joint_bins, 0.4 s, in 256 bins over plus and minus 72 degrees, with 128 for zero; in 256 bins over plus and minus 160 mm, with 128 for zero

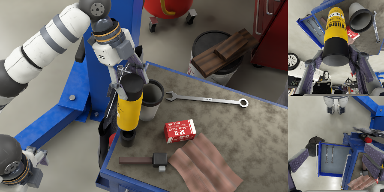R joints 170 2 66 63 -22 -107 57, 281 0 1201, 0 0 -100, 0 100 0, 120. L joints 161 -7 -66 49 66 -107 -58, 449 295 1258, 44 -25 -86, 45 89 -3, 58. Torso joints 427. Camera 523 -158 2023, -4 49 -87, 97 21 7

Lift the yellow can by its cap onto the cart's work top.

128 128 128 128 128 128 128 255 114 129 134 120 130 144 135 103 128
